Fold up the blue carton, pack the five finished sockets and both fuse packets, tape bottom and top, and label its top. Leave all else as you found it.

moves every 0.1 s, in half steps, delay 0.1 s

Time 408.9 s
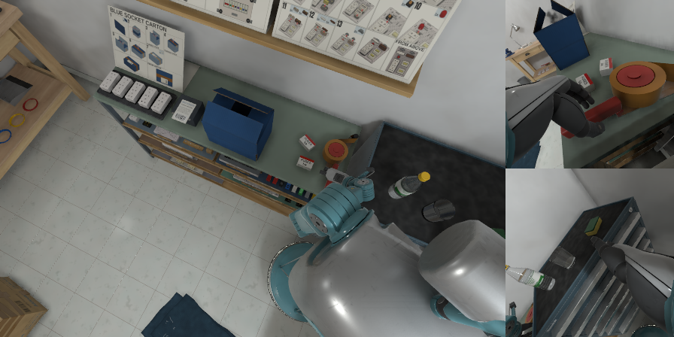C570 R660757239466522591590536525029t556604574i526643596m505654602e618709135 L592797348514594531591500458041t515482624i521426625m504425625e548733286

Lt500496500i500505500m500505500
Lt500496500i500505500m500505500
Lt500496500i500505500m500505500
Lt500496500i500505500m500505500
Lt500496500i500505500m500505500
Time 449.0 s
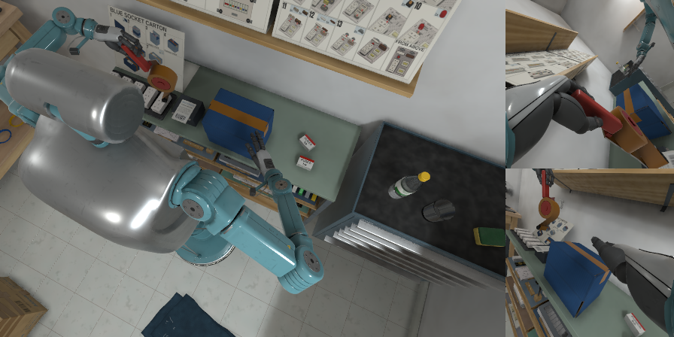C570 R502751347455583534502463593029t556604574i527643597m505653602e534686248 L394700431553585495416553505017t516474625i523442624m505441625e310682382

R467496468491534550500 L431466498496462509500e477524435
R467500472488536554500e433528452 L425466499496458509500
R468504479487540557500e430530458 L420464499497456511500
R471510488488540558500e430532467 L423464500495456512500
R473514496488540558500e436532478 L433468502496462509500
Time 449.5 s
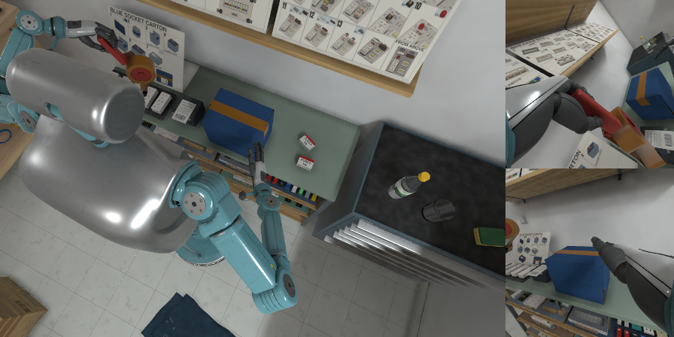C570 R493750340434560546546484587029t556604574i527643597m505653602e518692235 L376691431544589510415545473017t516473625i523442624m505441625e303686366

R477518503488540558500e441534486 L451476501497472506500
R481522510487540557500e447534494 L469484501498482505500
R485528519488538554500e455538506 L487492500
R491530525490534549500 L496496500
R495524525492524536500
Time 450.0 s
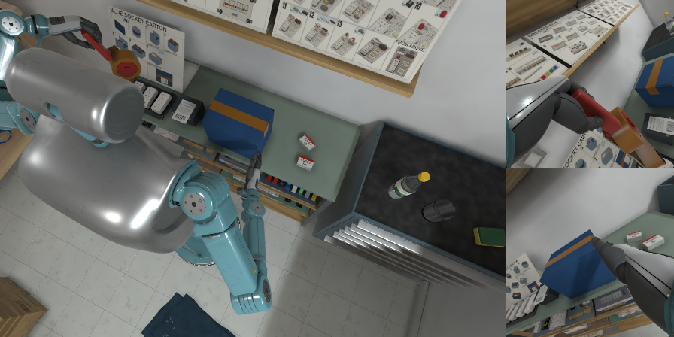C570 R487755344431530566572524565029t556604574i527643597m505653602e503701232 L367687431536592516419540457017t516473625i523442624m505441625e302687359

R499516519494516523500 Lt504468488
R501508511
hold
hold
hold
B500498499
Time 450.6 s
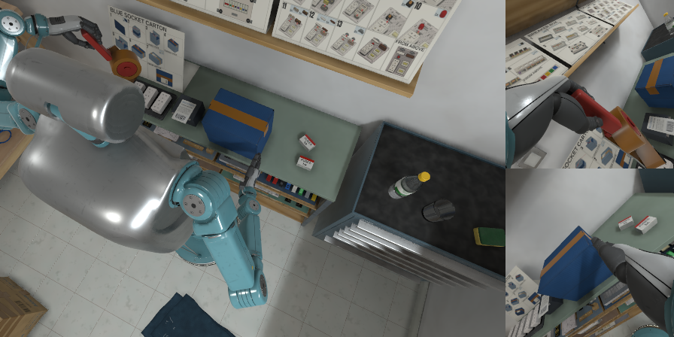C570 R487757347434522572574537557029t556604574i527643597m505653602e501706235 L366687431537592516419540457017t516473625i523442624m505441625e302687359

B501494498
B502488497
B503481495
B503475493
B504470492
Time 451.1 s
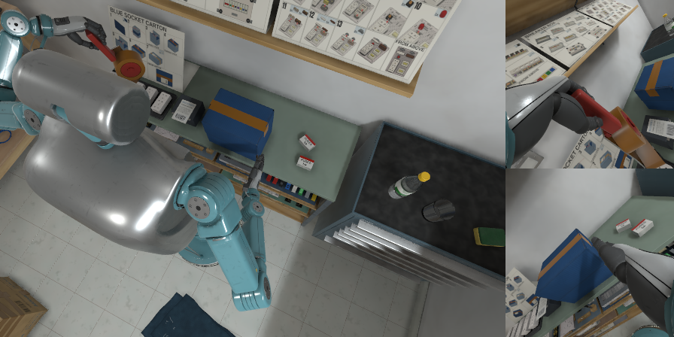C570 R492757345434522572574536556029t556604574i527643597m505653602e505706233 L372687431537592515419540458017t516473625i523442624m505441625e307687359

B505465491
B505459489
B506454487
Lt505467488i496517493 B506450486
B507446486
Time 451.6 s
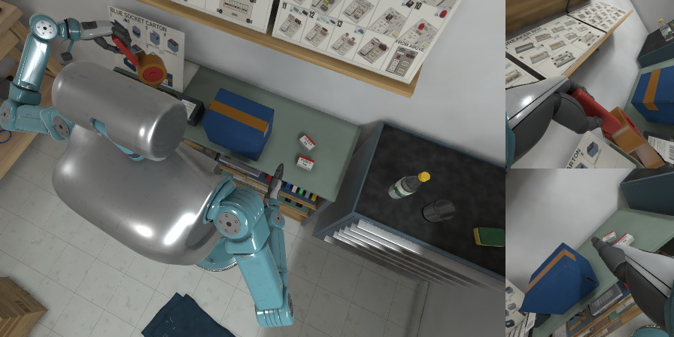C570 R513757335437522575576536553029t556604574i527643597m505653602e521705223 L396687425537592514417540461017t516473625i523442624m505441625e328687356

Lt505467487i498517493 B507442485
L500498500502498499500i501516494 B508439483
B508436482
Lt501467487i499517493m500507497 B508433482
L501496497 B508431481
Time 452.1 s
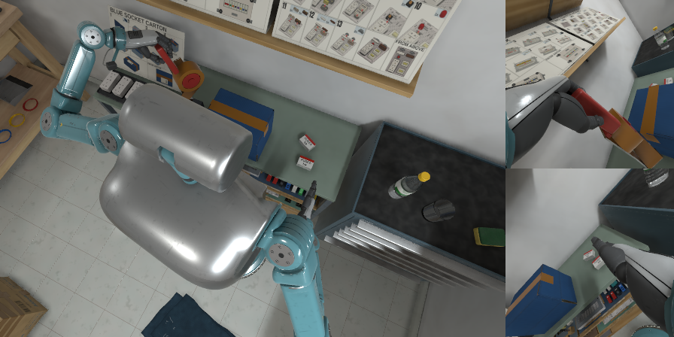C570 R544757318442522578580536549029t556604574i527643597m505653602e546705205 L434687415538592512415540465016t519472625i521440625m505442624e361687350

B509429480
B509428480
B509428481
B509428481
Lt500468487 B509428480
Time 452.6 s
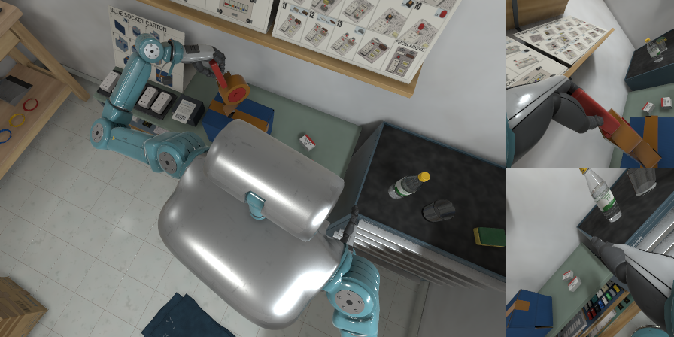C570 R581757294448522582583536543029t556604574i527643597m505653602e574705182 L478687399539592509413540472016t518472625i520440625m504442624e401687340

B509428480
B508429481
B508431481
B508434482
B508437483
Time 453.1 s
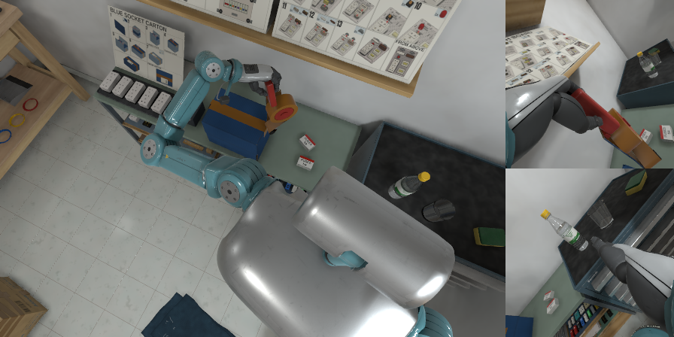C570 R616757268454522586586536536029t556604574i527643597m505653602e601705156 L521687380539592506411540478017t516472625i520440625m504441625e440687327

R498500501 B508440484
B507444484
B507448485
B506452487
B506456488
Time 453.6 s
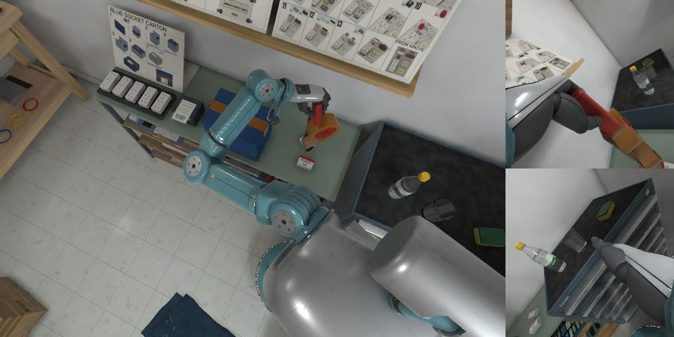C570 R644757244460522589588536531029t556604574i527643597m505653602e621705134 L556687362540592504410540484017t516472625i520440625m504441625e471687314

Lt501468487 B505461489
B504466491
B504472493
B503478494
B502483495
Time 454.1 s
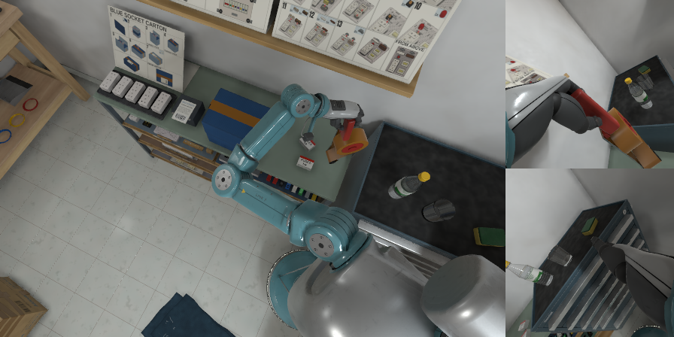C570 R660757229463522590589536528029t556604574i527643597m505653602e634705119 L577687350540592503409540487017t515472625i520440625m504440625e491687305

B502489497
hold
hold
hold
hold
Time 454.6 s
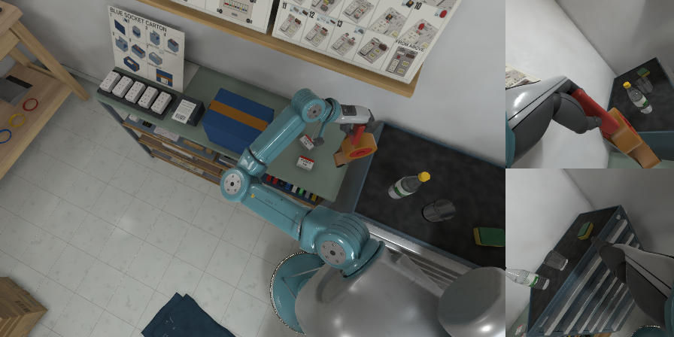C570 R664757225464522591589536527029t556604574i527643597m505653602e637706116 L582687347540592502409540488017t515472625i520440625m504440625e495687303

hold
hold
hold
hold
L500502500499494498500
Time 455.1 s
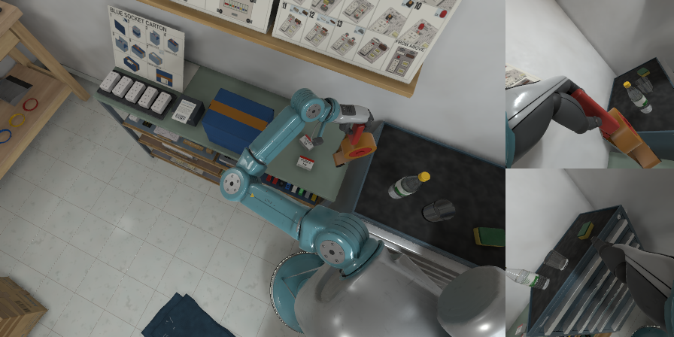C570 R664757225464522591589536527029t556604574i527643597m505653602e637706116 L582687347540592502409540488017t515472625i520440625m504440625e495687303

L503508501498486496500
L505516502497474495500
L506524506496462493500
L507528512494454492500
L507530521494452492500
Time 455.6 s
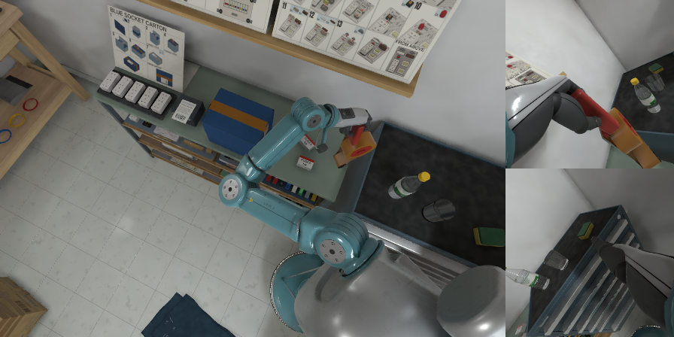C570 R664757225464522591589536527029t556604574i527643597m505653602e637706116 L583691348541591507414541472017t515472625i520440625m504440625e494690298

L507530535495452491500
L507530546495452491500
L509530550495452491500
L513530550495452491500
L517530545495452491500
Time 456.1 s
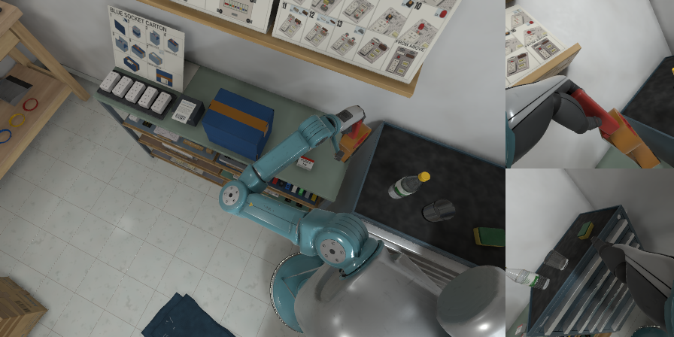C570 R664757225464522591589536527029t556604574i527643597m505653602e637706116 L585700358541589520436543436017t514472625i520440625m504440625e495695294

L522530541495452491500
L526530532495450491500
L530530522495450491500
L531530511496450493500
L532530501494452494500
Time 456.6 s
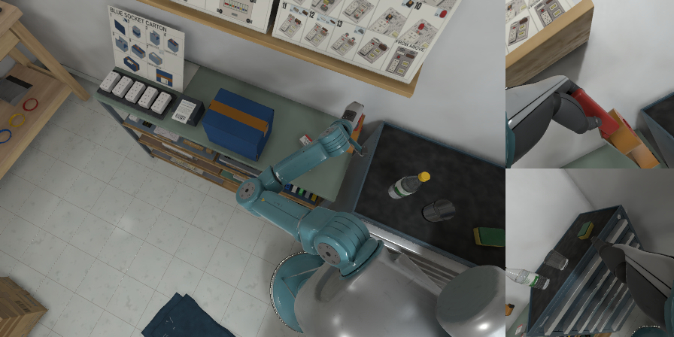C570 R664757225464522591589536527029t556604574i527643597m505653602e637706116 L590708368536588532473542414017t514472625i520440625m504440625e507706299

L528530489494452492500
L523530479495452491500
L513530468496452493500e575546478
L504528461496452493500e566538476
L494528460494452494500e561534470
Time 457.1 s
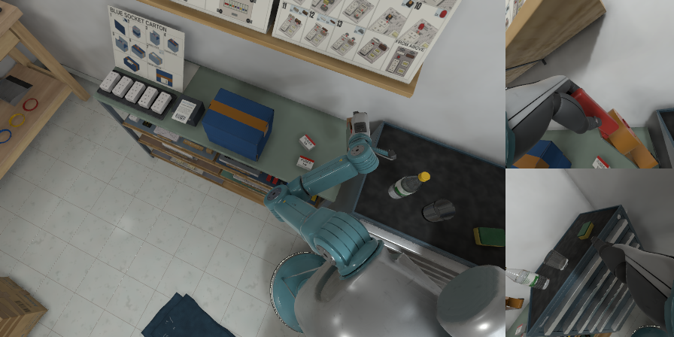C570 R664757225464522591589536527029t556604574i527643597m505653602e637706116 L596717365526588540515538409017t514472625i520440625m504440625e529721297

L488530461494452492500m501508497e558530464
L488532470494450492500e563528462
L491530480496450493500e579528453
L500530491494452494500e589522455
L507532501494452494500e588510473
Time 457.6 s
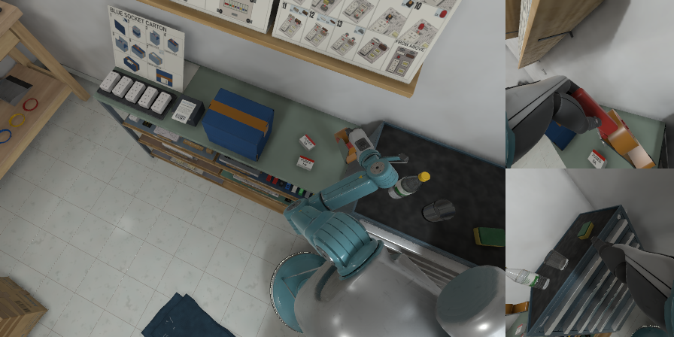C570 R664757225464522591589536527029t556604574i527643597m505653602e637706116 L594725357513589544555530422017t514472624i520440625m505440625e546729287

L510532506494452494500e584500487
L511530508494452494500e582494492
L513528507494454494500
L513526507494458494500
L507520505497468495500
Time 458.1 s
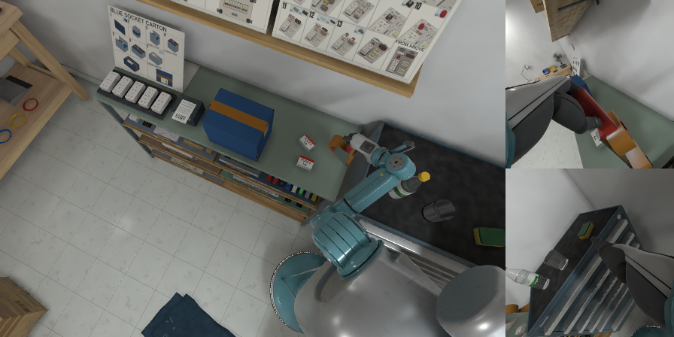C570 R664757225464522591589536527029t556604574i527643597m505653602e637706116 L596734358500591541584522451017t513472624i520440625m505440625e567729283

L504512503498480496500
L503504501500490500500
hold
Lt505468487m500508497
L499498498
